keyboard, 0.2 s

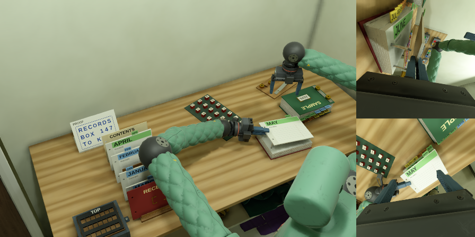R 468 1130 1330, 0 100 0, 100 0 -9, 102. L 396 1290 1236, 99 10 -2, 10 -99 3, 5. Base. Camera 1388, 0 70 72, 100 1 0

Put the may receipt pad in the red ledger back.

L> d2 f1 w1 x5
